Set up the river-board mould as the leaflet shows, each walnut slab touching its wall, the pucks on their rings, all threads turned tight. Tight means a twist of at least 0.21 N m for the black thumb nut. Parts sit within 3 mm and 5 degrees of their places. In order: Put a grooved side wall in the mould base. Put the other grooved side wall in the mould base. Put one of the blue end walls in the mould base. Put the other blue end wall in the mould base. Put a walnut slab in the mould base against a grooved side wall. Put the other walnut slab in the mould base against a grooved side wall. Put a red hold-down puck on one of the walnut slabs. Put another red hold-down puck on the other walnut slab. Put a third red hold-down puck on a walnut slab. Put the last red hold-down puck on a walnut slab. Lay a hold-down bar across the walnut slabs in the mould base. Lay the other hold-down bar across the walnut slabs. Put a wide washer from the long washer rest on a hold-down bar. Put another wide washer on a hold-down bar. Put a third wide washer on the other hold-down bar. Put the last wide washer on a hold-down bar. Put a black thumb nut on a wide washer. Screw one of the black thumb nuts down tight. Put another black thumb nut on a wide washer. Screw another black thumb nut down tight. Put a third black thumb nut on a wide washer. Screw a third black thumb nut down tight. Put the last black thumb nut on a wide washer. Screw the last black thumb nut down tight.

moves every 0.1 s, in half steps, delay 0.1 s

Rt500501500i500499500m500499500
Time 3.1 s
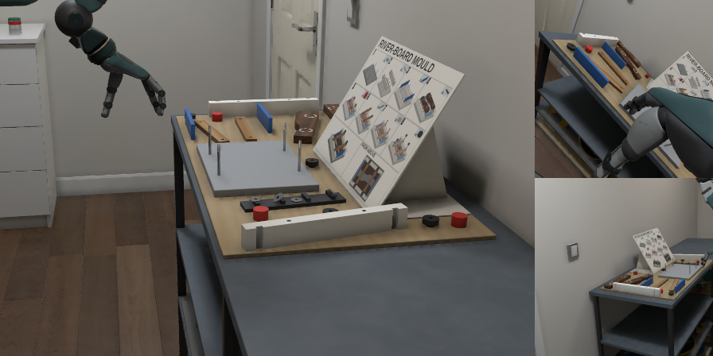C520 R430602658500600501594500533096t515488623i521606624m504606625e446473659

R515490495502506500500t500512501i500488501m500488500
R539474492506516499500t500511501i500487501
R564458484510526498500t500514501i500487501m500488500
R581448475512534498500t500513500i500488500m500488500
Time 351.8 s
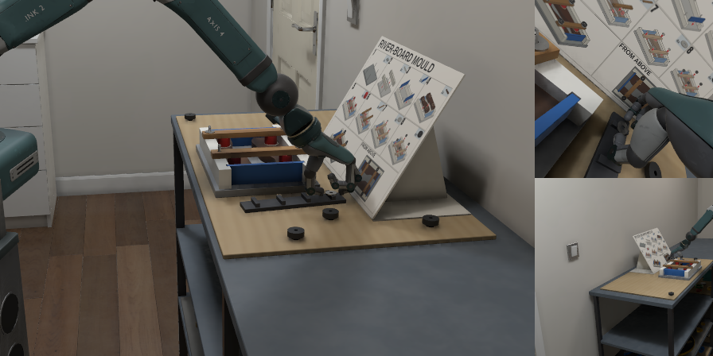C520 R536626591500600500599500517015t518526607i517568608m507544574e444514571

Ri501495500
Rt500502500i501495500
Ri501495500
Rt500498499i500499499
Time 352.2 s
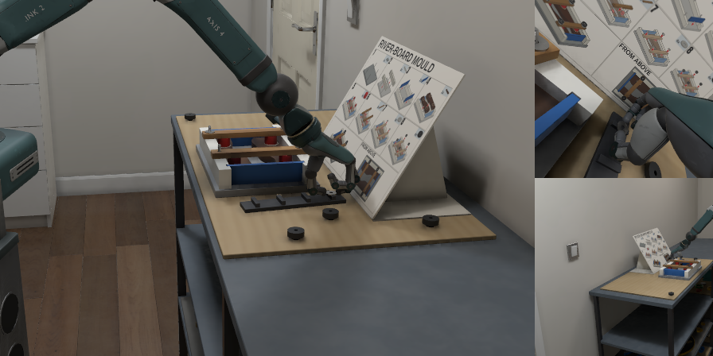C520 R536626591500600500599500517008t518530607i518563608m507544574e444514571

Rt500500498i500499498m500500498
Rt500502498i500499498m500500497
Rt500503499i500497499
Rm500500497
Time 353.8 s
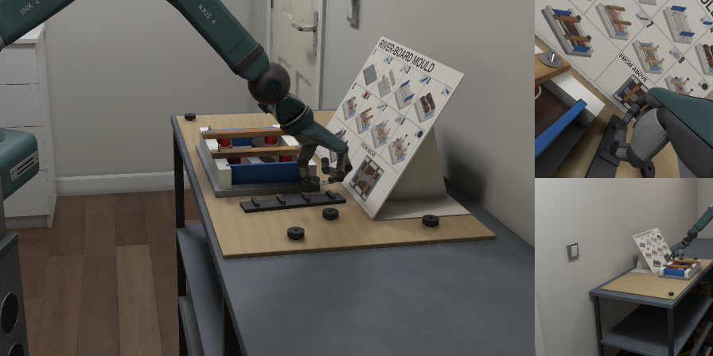C520 R531620593500600500598500519007t518531606i518561607m507545565e439508571

R410456531500490500500
R406454529500490503500
R404456527500490503500
R406458529501490502500
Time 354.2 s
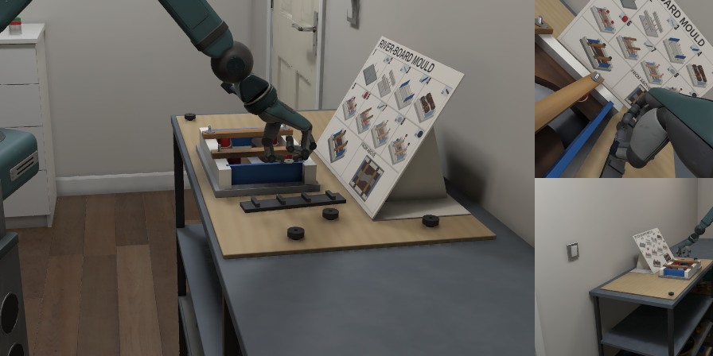C520 R513611598501600500597499525007t518531606i518561607m507545565e426496572

R406466536501488502500
R406474546500484503500
R411486555500482503500
R420498556500482503500
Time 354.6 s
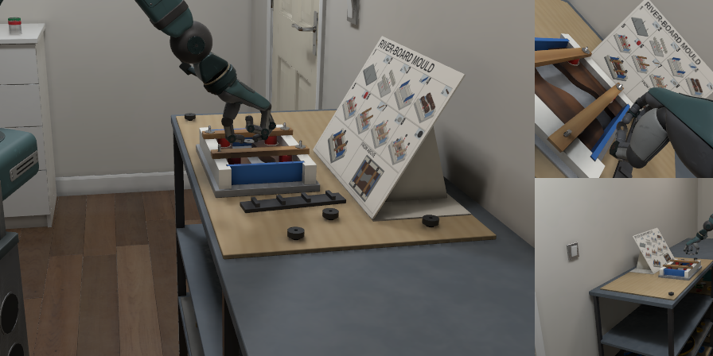C520 R494604605500600500594500534007t518531606i518561607m507545565e411487571

R441512544501486502500
R466520527500492500500
R486516514500496500500
hold
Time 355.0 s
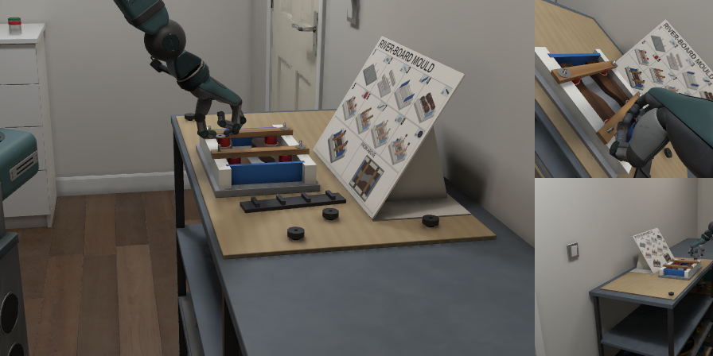C520 R482605613500600500591500542007t518531606i518561607m507545565e406485573

R498502504
hold
hold
hold
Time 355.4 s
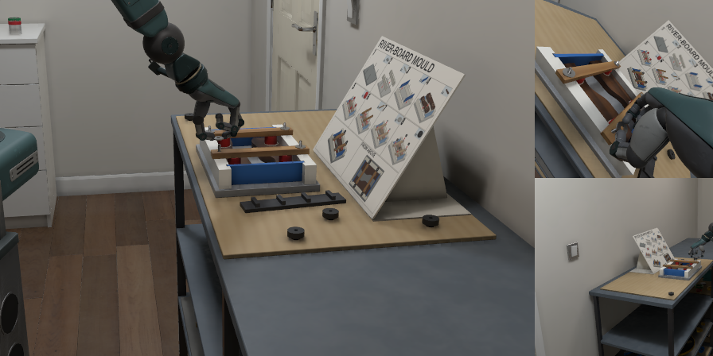C520 R481606614500600500590500543007t518531606i518561607m507545565e406486573

R501502502
R502506503
R502512503
R501514502
R500514500500500500500
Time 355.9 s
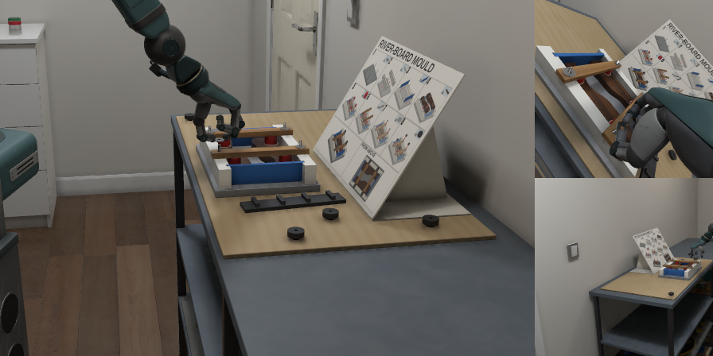C520 R481608614500600500590500543007t518531606i518561607m507545565e407486574

R500516500
R500518500
R500518500
hold
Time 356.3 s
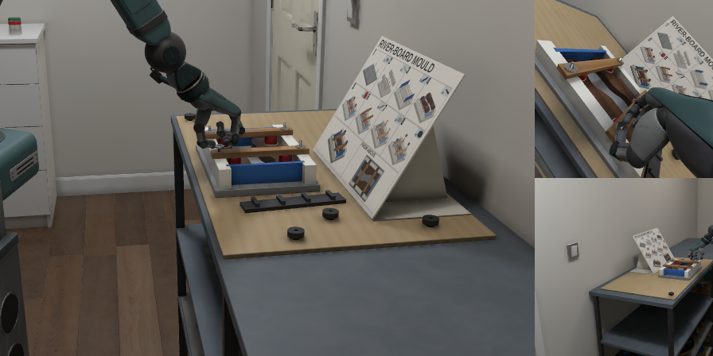C520 R481611614500600500590500543007t518531606i518561607m507545565e410488575

hold
hold
Rt500501500i501498499
Rt500501500i500499500
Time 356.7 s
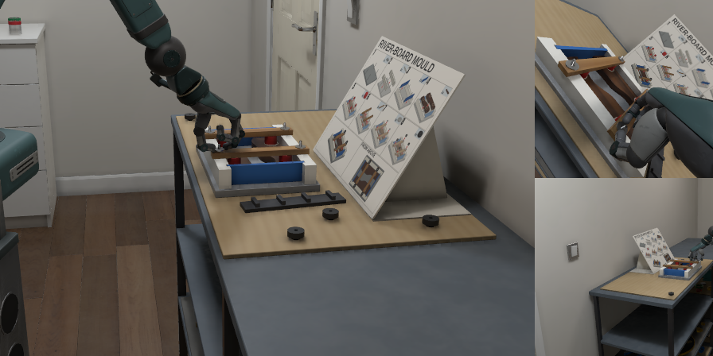C520 R481612614500600500590500543007t518531606i518561607m507545565e411488576

Rt500497500i500502500
Rt500495500i499504500
hold
Rt500498500i500504500m500499504
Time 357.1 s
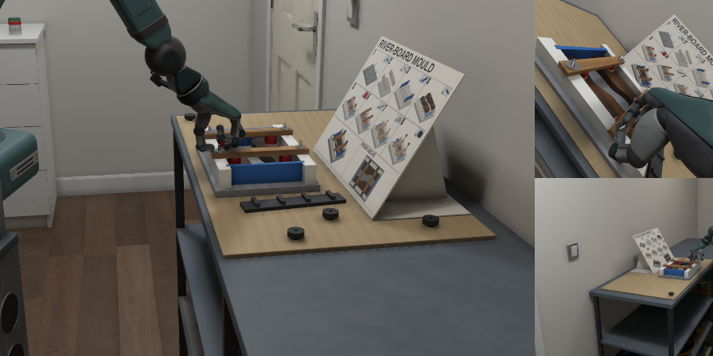C520 R481612614500600500590500543012t518528606i518564607m507545565e411488576

Ri500502500m500499506
Rm499500506
Rm499500505
Rm500500504
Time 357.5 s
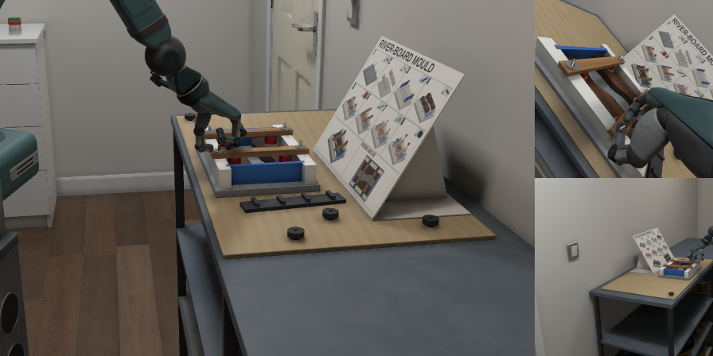C520 R481612614500600500590500543014t518526606i518567608m506544571e411488576

hold
hold
R500490500
R500474500
R500460500
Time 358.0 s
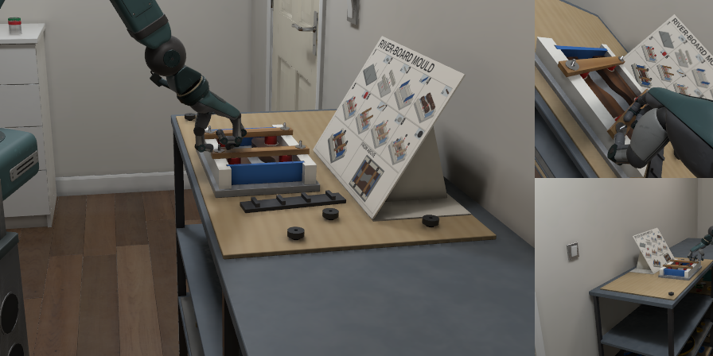C520 R481612614500600500590500543014t518526606i518567608m507544574e410488576

R500458500
R500468500
hold
hold
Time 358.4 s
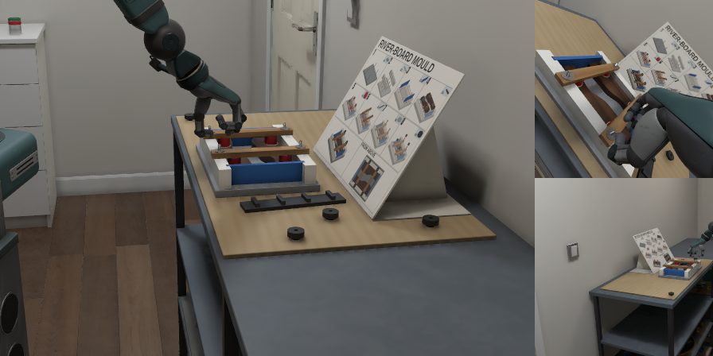C520 R481604614500600500590500543014t518526606i518567608m507544574e405485573

hold
Rt500500501i500502502
Rt500494509i498509511
Rt500483517i497523517
Rt499470516i498531514
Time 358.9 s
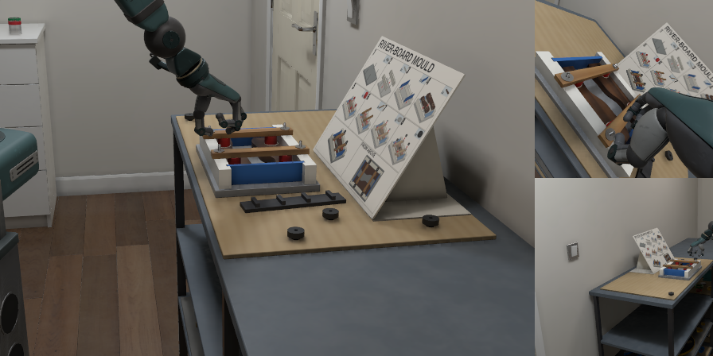C520 R481604614500600500590500543016t518525609i517570611m507544574e404485573

Rt499470508i500525505
Rt499478501
Rt498489498i500506498
Rt498495499i500506498
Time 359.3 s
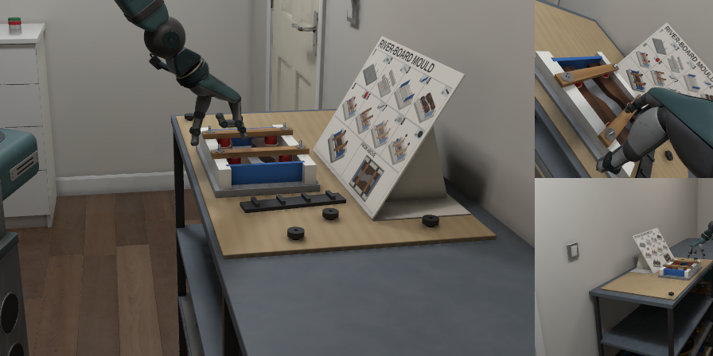C520 R481604614500600500590500543064t517493624i515600626m507544574e404485573

hold
hold
R523498490500504500500t500504501i500497501
R547498478500508500500t500512501i500487501
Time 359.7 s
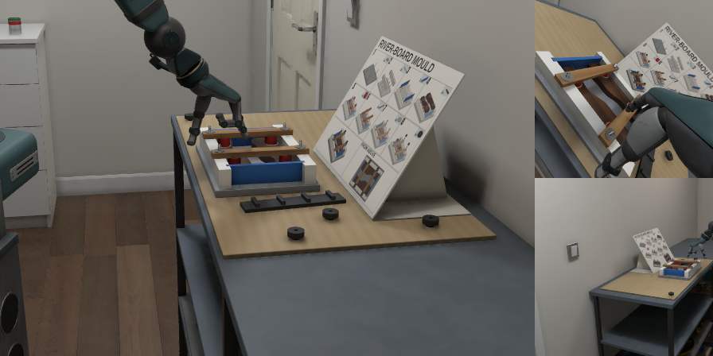C520 R481604614500600500590500543071t515488623i515604624m507544574e404485573

R567500465500514500500t500514501
R576502455500516500500t500513500i500490499
R580502447500516500500t500512500i500491499
R582502443500516500500t500513500i500488500
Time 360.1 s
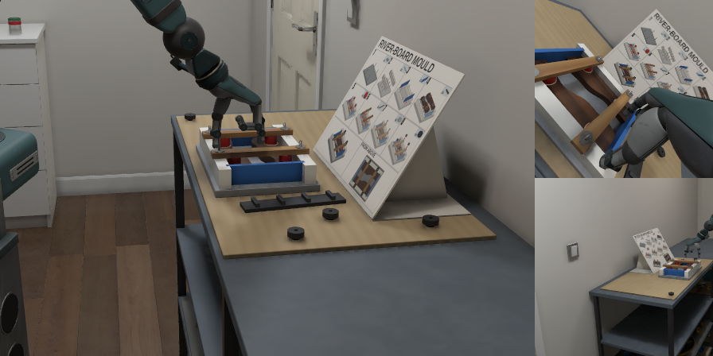C520 R493604608499600500593500536050t515502624i515590625m507544574e411488572

R580504439500516500500t500513500i500487500
R576508435500516500500t500504500i500496500m500500499
R572512433499516498500t500502500i500496500m499500500
R571514431500516497500t500502500
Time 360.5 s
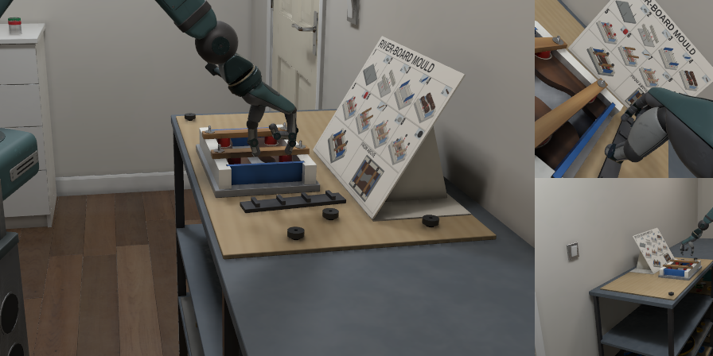C520 R508604598499600500597501526031t515515624i515578625m507544574e420492570

R568516428500516497500m500500501
R564518426500516500500t500501500
R558518426500514500500t500504500i500494500m500500499
R555516428499514498500t501500500i499500500m500499500
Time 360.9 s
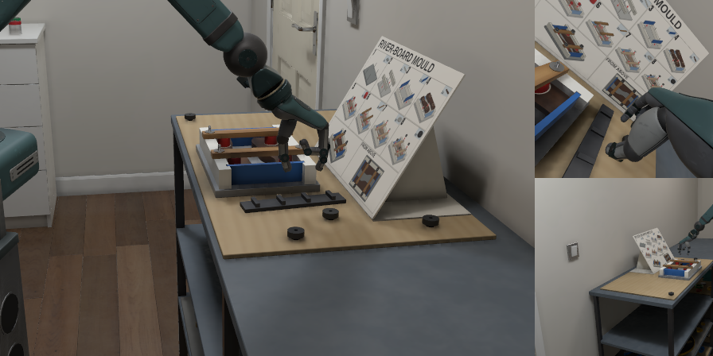C520 R524608582499600500599501513028t515516624i515576625m506544574e429498566

R544514440500512497500t500505500i500496500m500500499
R531510455499508498500t500501500i500502500m500500501
R516506475
Rt500499500
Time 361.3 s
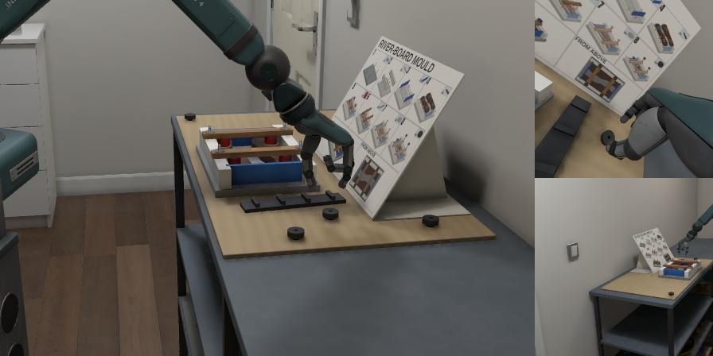C520 R533611571499600500600501505024t515520624i515573625m506543574e435503562

Ri500501500
hold
R500504500
R500524500502502499500
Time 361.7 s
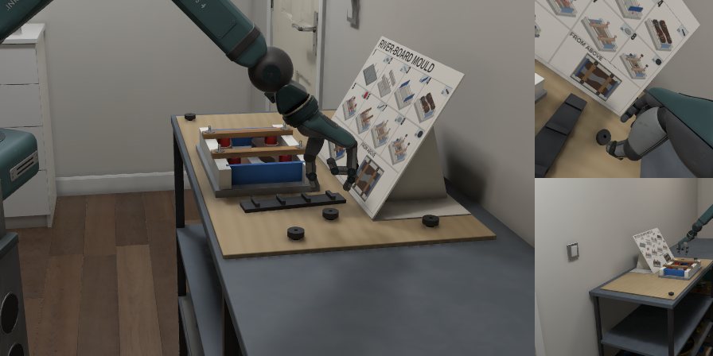C520 R534611569500600500600500504025t515519624i515575625m506544574e436504561

R501544502
R501550502
R501544502
R498536501
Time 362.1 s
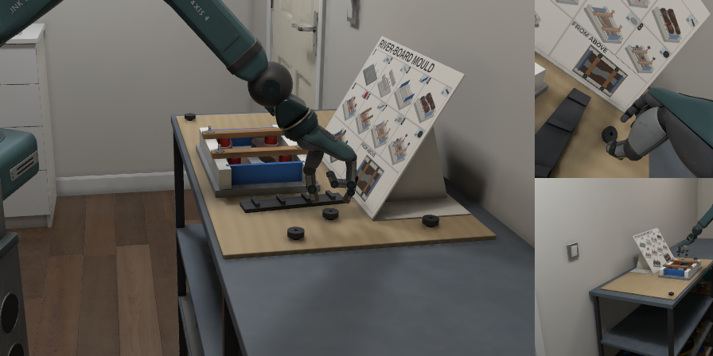C520 R534619569500600501600500504025t515519624i515575625m506544574e439507561

R498530501
R500518500
hold
hold
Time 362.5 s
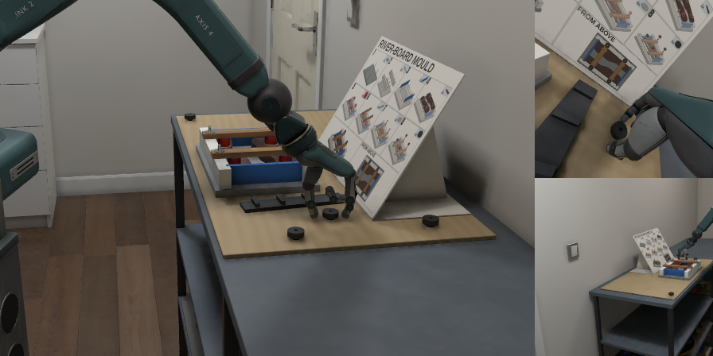C520 R534625570500600501600500504025t515519624i515575625m506544575e442511562

Rt500505500i500495500
hold
Rt500505500i500495500
Rt500505500i500495500
Rt500504500i500495500
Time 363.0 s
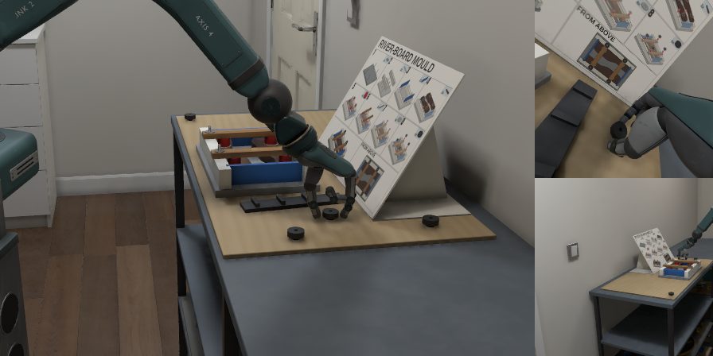C520 R534625569500600501600500504019t515523624i515571625m506543574e442511562

Rt500504500i500495500
Rt500504500i500494500
Rt500501500i500498500
Rt500504498i501494498m500500499
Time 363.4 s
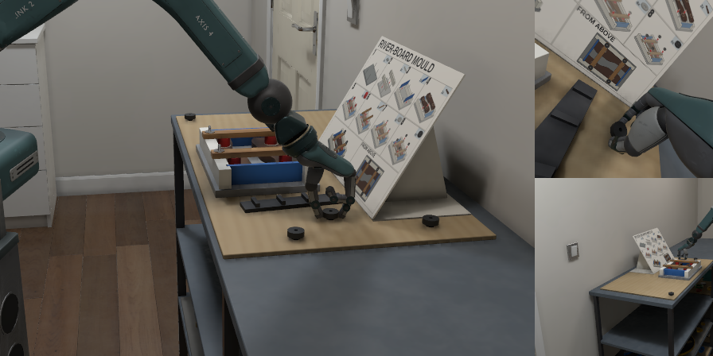C520 R534625569500600501600500504014t515527625i515567626m506543574e442511562

Rt500508498i501491497m500500497
Ri501492498
Rt500509498m500500497
Rm500500497
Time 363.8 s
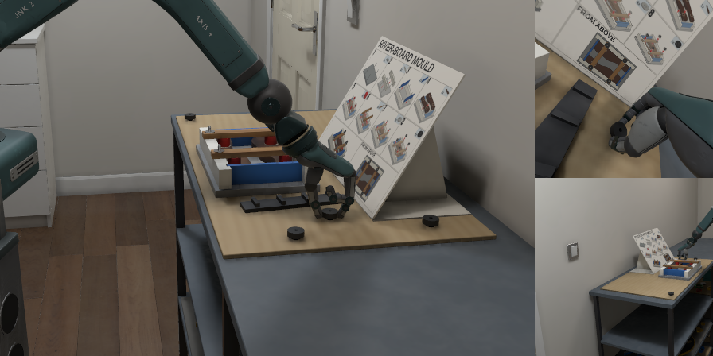C520 R534625569500600501600500504013t515527624i516565625m506544573e442511562

Rm500500497
Rm500500497
R500496500
R498482501m500500497
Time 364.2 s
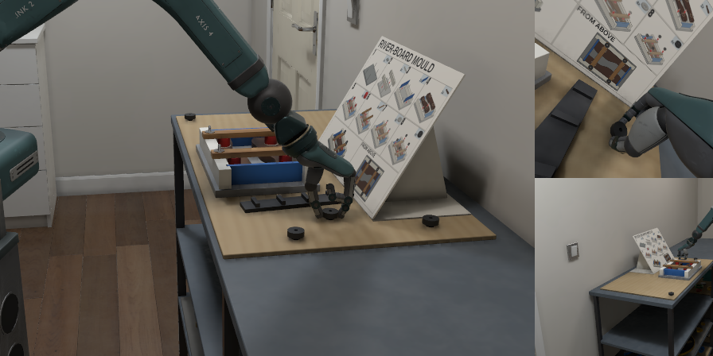C520 R534625569500600501600500504012t515527624i516566626m506544569e442511562

R495468504500498500500
R485458520500496500500t501507499i501492498m500500497
R471456538500492500500
R458454556500488500500m500501497
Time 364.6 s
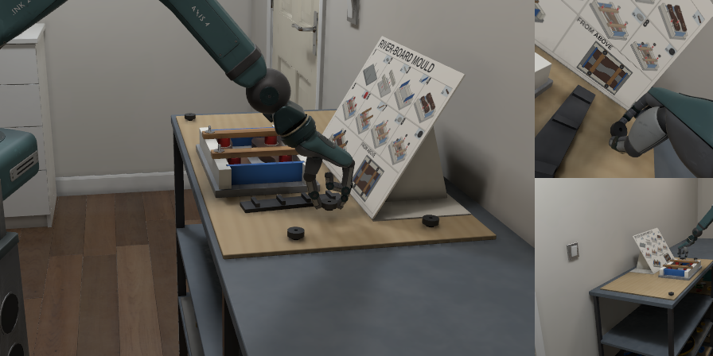C520 R533619571500600500600500505012t515527624i516566626m506544566e439507562

R447450568500486500500
R439448571501486502500
R435448572501486502500
R432452572501484502500
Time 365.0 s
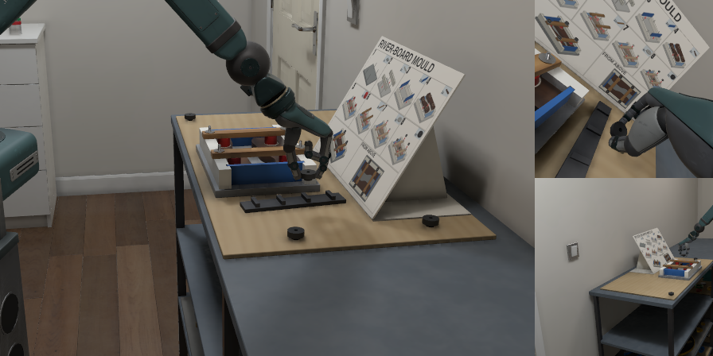C520 R524611582501600500599499513013t515527624i516566625m506545563e429498566

R428458570498482501500
R422468569498482501500
R418476567501482502500
R414486566501482502500
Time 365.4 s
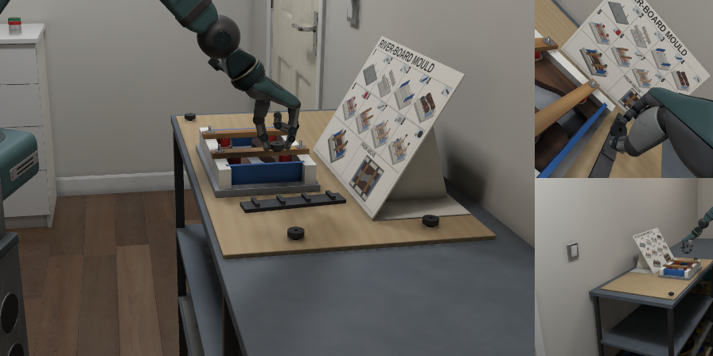C520 R508600597501600500597499526013t515527624i516566625m506545563e416490569

R412492562501482502500
R411498558501482502500
R415502550500482503500
R436512535500488503500
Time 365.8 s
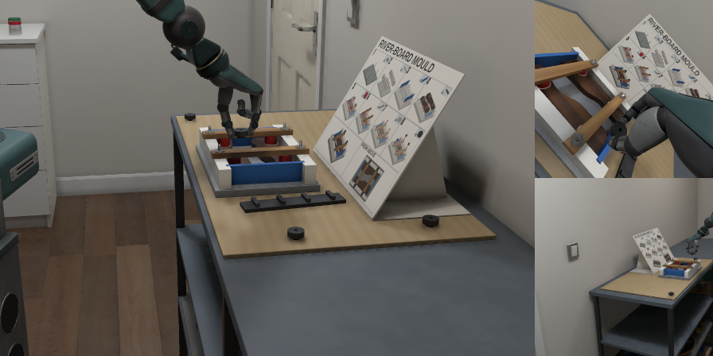C520 R490598609500600500593500538013t515527624i516566625m506545563e405485571

R462520523501492502500
R484518512
hold
R497500502
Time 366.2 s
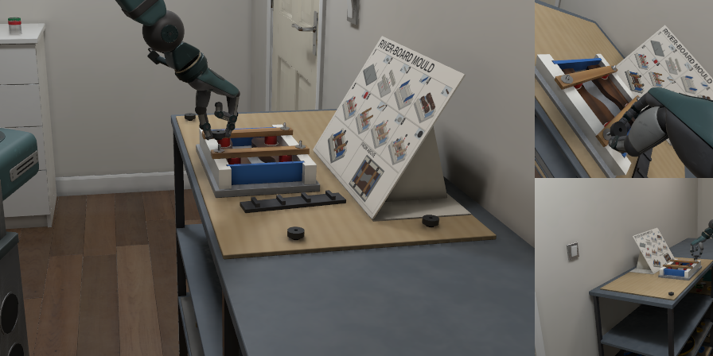C520 R481601614500600500590500544013t515527624i516566625m506545563e402484572

R498498501
hold
hold
R503502500
R506504501
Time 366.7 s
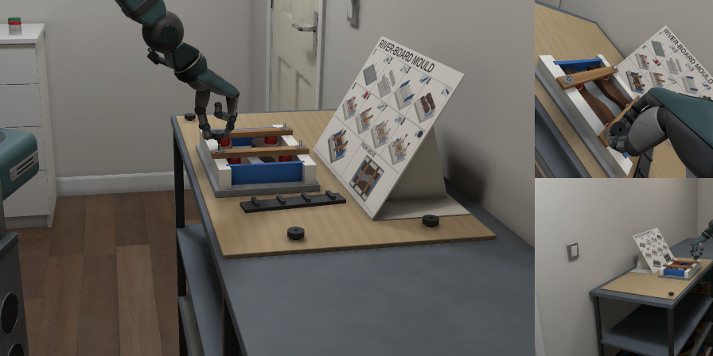C520 R480601614500600500590500544013t515527624i516566625m506545563e402484572

R504508502
R501512502
R500514500
R500516500
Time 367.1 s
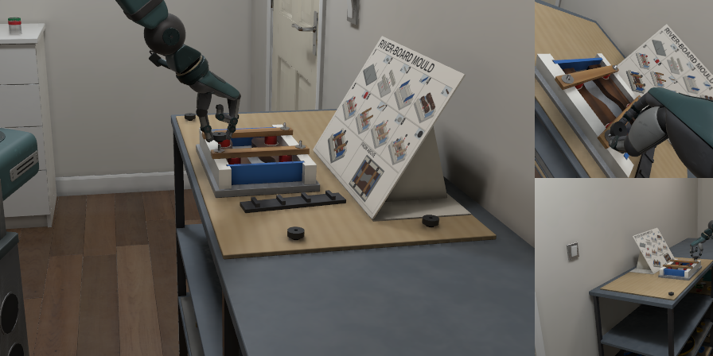C520 R481603615500600500590500544013t515527624i516566625m506545563e404485573

R500516500
R500514500
R500508500
R500504500
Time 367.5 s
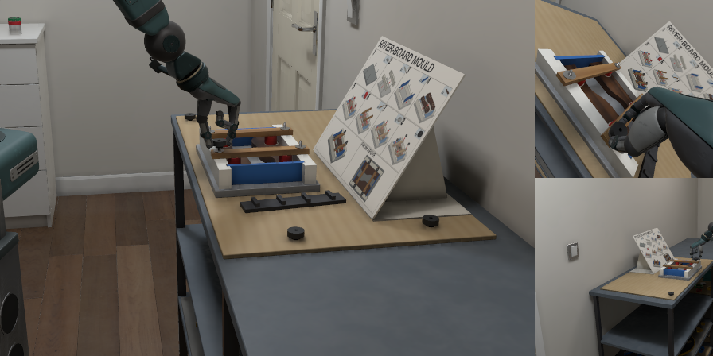C520 R481606615500600500590500544013t515527624i516566625m506545563e406486574

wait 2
Rt501504499i500496499
R500500500t500499500i500499500
Rt500498500i500502500
Rt500496500i500504500
Rt500492500i500508500m500499503
Rt500494500m500499506
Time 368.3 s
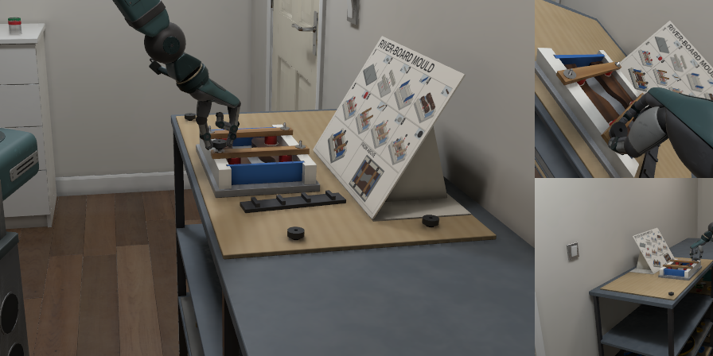C520 R481606615500600500590500544016t515525625i515568625m506545563e406486574

hold
Rm500500506
Rm500500506
hold
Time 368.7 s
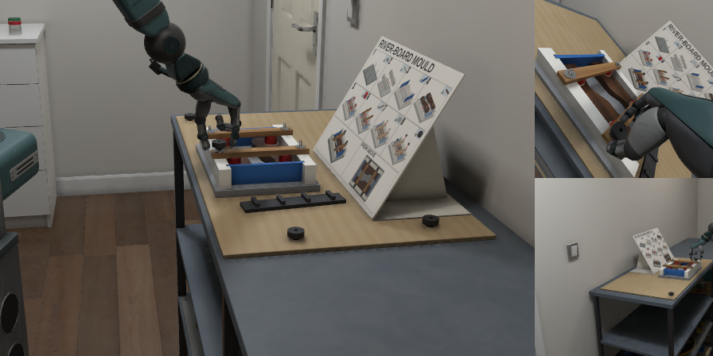C520 R481607615500600500590500544025t515519625i515574626m506544568e406486574

hold
Rm500500501
hold
R500498500
R496498498
R488498494
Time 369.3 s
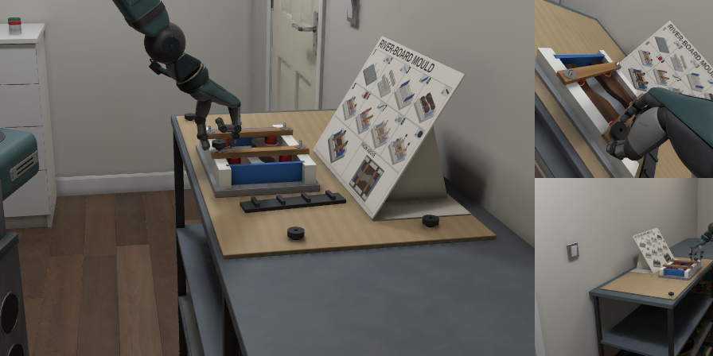C520 R481606615500600500590500544025t515519625i515575626m506543574e406486574

R486500486500502500500
R490500475500504500500
R492500471500506500500
R486500470i500497500
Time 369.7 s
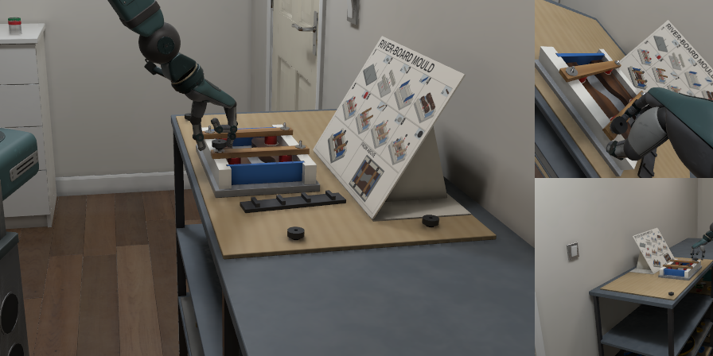C520 R479606612500600500590500543026t515519625i515577626m506543574e404485572

R477500475i500495499
R469500484i500493499
R466502496500498500500
R466502512500494500500i501492499
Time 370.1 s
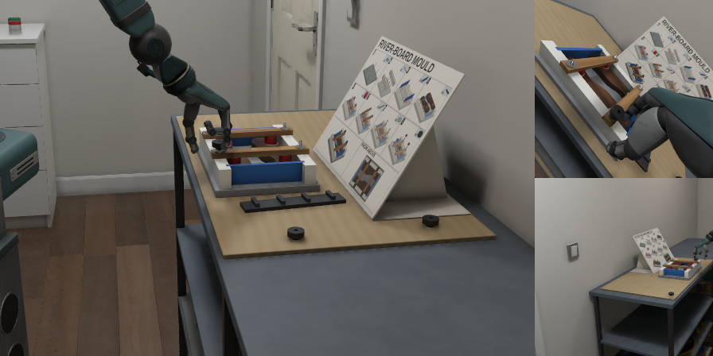C520 R475606607500600500591500541027t515519625i514578625m506543574e401484570

R473500527498492501500i502493500
R486502537498490501500
R503502539500492500500i501501501
R516502533500494500500i500503500
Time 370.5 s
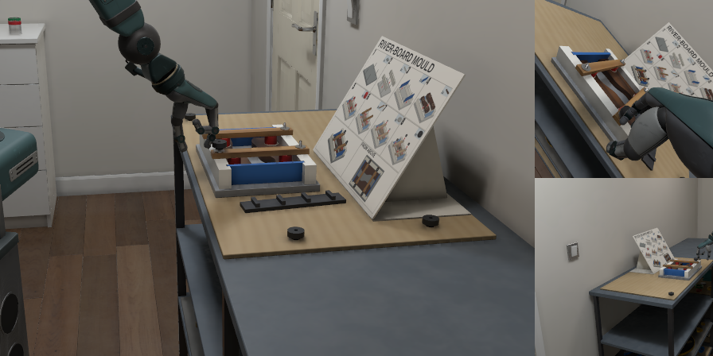C520 R470606611500600500589500545022t515519625i515569625m506543574e399483571

R524500524i500506501
R531500514500500500500i499508501
R533500500500504500500i499511501
R530500486500506500500i498511501
